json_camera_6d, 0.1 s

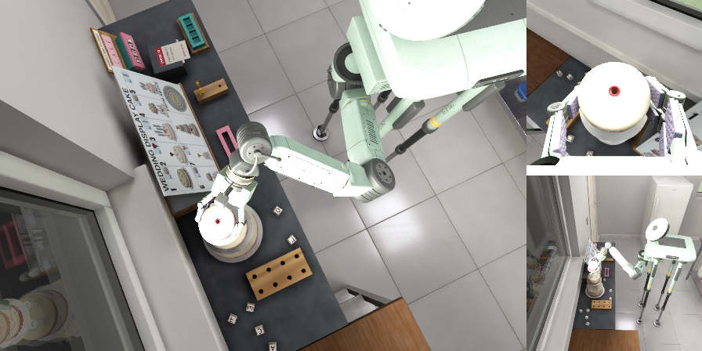R -110 117 902, -37 76 54, -86 -50 10, 80. Base. Camera 1287, 0 -21 -98
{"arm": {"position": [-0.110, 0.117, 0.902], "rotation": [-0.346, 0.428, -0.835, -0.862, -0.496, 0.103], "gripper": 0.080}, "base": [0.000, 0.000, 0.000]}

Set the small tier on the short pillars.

{"arm": {"position": [-0.110, 0.123, 0.922], "rotation": [-0.341, 0.429, -0.836, -0.867, -0.487, 0.104], "gripper": 0.070}, "base": [0.000, 0.000, 0.000]}
